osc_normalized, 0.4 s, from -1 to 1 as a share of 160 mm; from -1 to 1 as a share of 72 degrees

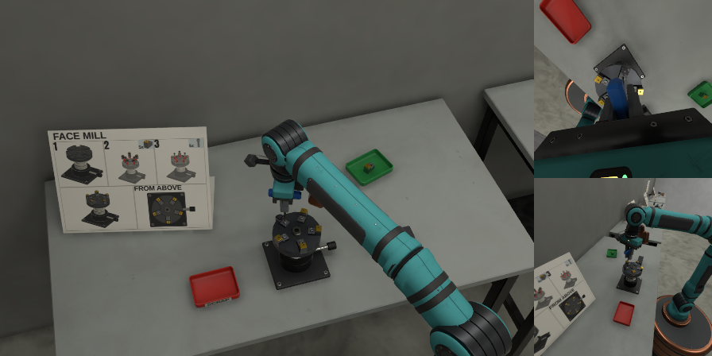R 441 382 1109, 0 -1 -100, 100 -2 0, 15. Camera -487 310 2374, 62 8 -78, 10 -99 -2

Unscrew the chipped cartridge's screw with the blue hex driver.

[0.003, 0.000, -0.001, -0.001, 0.002, 0.625, 0.99]
